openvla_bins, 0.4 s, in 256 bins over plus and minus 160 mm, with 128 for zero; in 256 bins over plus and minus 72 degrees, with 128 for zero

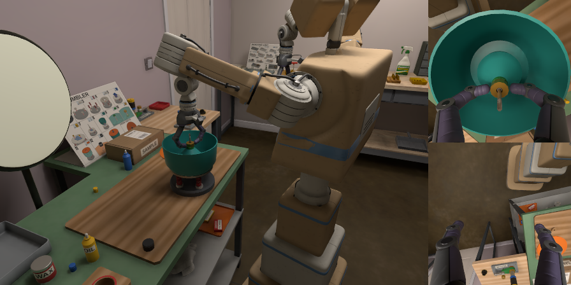R 328 -274 1302, 1 90 44, -62 36 -70, 126, tips 0 -74 146, 0 74 147. L -89 13 1013, 1 90 44, -80 27 -53, 31, tips 0 25 130, 0 -23 131. Base. Camera 1495, -1 -90 -45

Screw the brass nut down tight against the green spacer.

128 128 128 128 128 128 255 128 128 128 128 128 128 128 128 128 127 52 91 63 128 128 128 128 128 128 128 128 128
